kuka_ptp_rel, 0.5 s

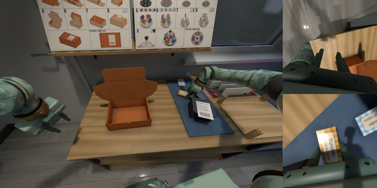R joints 95 60 -111 64 -82 64 -75, 568 -467 25, 17 23 -96, 79 -61 0, 57. L joints 115 61 -106 128 113 -95 -29, 435 254 164, 14 1 -99, 82 -57 11, 40. Torso joints 256. Base. Head -14 46. Camera 179 -20 532, 67 -17 -72, -25 -97 0

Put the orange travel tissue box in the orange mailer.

R: PTP_REL {A1 1.97, A2 0.85, A3 -0.22, A4 1.40, A5 -1.25, A6 1.64, A7 0.59}
R: GRIP(51.8)
